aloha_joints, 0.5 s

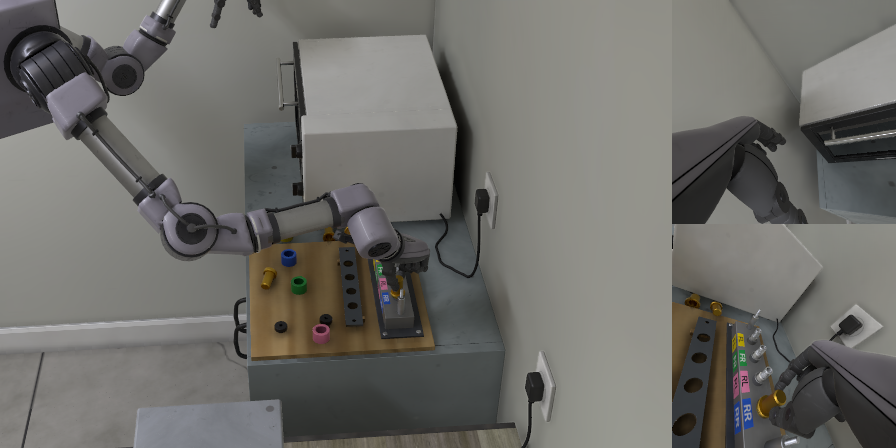R joints 17 45 70 67 -59 -41, 530 -569 84, 7 0 -100, 94 34 6, 9, tips 15 29 124, 22 62 126, 5 44 65, -12 42 57, -28 40 52. L joints 44 -13 97 -14 -103 -2, 616 192 328, 0 0 -100, -100 0 0, 96, tips 15 12 123, 26 -105 124, 5 -106 125, -16 -106 122, -40 -102 103. Torso joints 697. Base. Camera -442 -1766 1354, 45 66 -59, 82 -57 0
[0.760, -0.235, 1.688, -0.240, -1.799, -0.028, 1.00, 0.015, 0.012, 0.123, 0.026, -0.105, 0.124, 0.005, -0.106, 0.125, -0.016, -0.106, 0.122, -0.040, -0.102, 0.103, 0.301, 0.789, 1.221, 1.163, -1.030, -0.714, 0.09, 0.015, 0.029, 0.124, 0.022, 0.062, 0.126, 0.005, 0.044, 0.065, -0.012, 0.042, 0.057, -0.028, 0.040, 0.052, 0.697, 0.000, 0.000, 0.000]

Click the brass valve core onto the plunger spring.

[0.761, -0.235, 1.688, -0.240, -1.799, -0.028, 1.00, 0.015, 0.012, 0.123, 0.026, -0.105, 0.124, 0.005, -0.106, 0.125, -0.016, -0.106, 0.122, -0.040, -0.102, 0.103, 0.306, 0.786, 1.219, 1.156, -1.037, -0.712, 0.14, 0.015, 0.026, 0.124, 0.022, 0.067, 0.126, 0.005, 0.044, 0.072, -0.012, 0.040, 0.064, -0.028, 0.038, 0.058, 0.697, 0.000, 0.000, 0.000]
